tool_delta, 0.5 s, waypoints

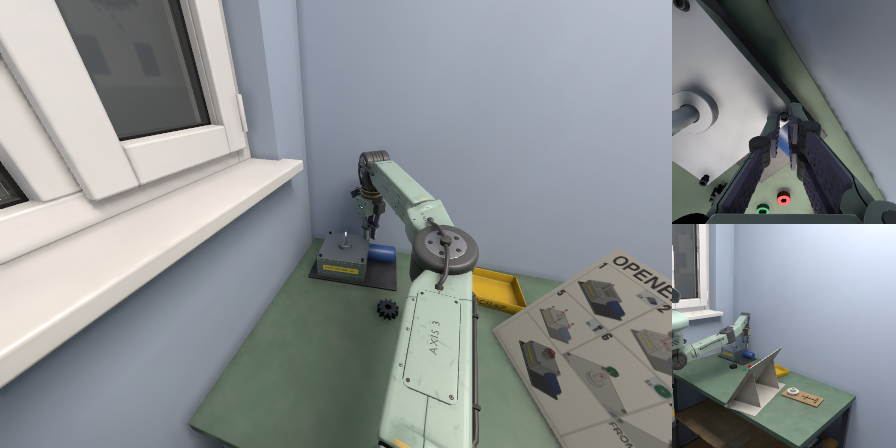R 111 433 658, 2 100 6, 79 -5 61, 9. Base. Camera 535, 0 51 86, 100 0 0

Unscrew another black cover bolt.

R504506500499500382498
